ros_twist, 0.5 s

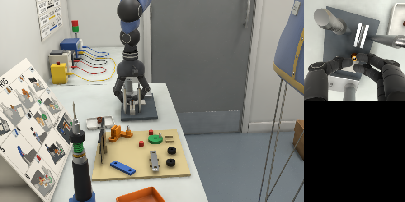R 705 -203 38, 1 -2 -100, 97 24 1, 3, tips 0 -15 159, 15 14 161, -15 8 158. Camera 622 989 520, 0 -93 -38, -100 0 -1

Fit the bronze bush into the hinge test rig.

twist: {linear: {x: -0.002, y: 0.001, z: -0.022}, angular: {x: 0.00, y: 0.00, z: 0.00}}
gripper: {position: 0.000}
thumb: {thumb_x: 0.000, thumb_y: -0.006, thumb_z: 0.004}
index: {index_x: 0.000, index_y: 0.004, index_z: 0.002}
middle: {middle_x: 0.000, middle_y: 0.001, middle_z: 0.002}
